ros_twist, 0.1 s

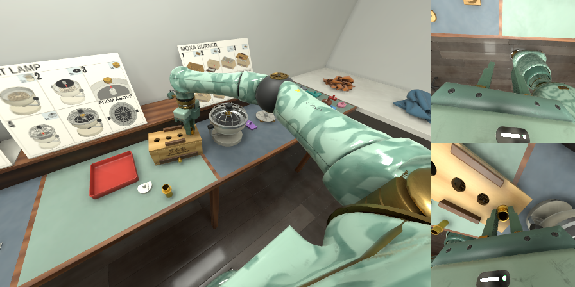R 632 -202 110, 1 0 -100, 56 -83 1, 22. L 385 365 260, 0 2 -100, -20 -98 -2, 38. Base. Head -32 45. Camera 166 -43 504, 61 -37 -70, -52 -85 0

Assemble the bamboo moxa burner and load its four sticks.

right_twist: {linear: {x: -0.003, y: 0.004, z: 0.001}, angular: {x: 0.04, y: 0.00, z: 0.01}}
right_gripper: {position: 0.035}
left_twist: {linear: {x: 0.000, y: 0.000, z: 0.000}, angular: {x: 0.00, y: 0.00, z: 0.00}}
left_gripper: {position: 0.038}
cmd_vel: {linear: {x: 0.000, y: 0.000}, angular: {z: 0.00}}
head: {pan: 0.00, tilt: 0.00}
